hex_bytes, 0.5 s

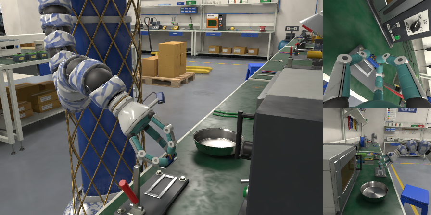R 17 300 607, 70 61 -36, -12 -40 -91, 23, tips 0 -27 147, 4 2 139, -20 19 146. Camera 1209, 0 30 95, 100 1 0

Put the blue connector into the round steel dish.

BCD40889F841753816F098008008008008008007EA7DC801
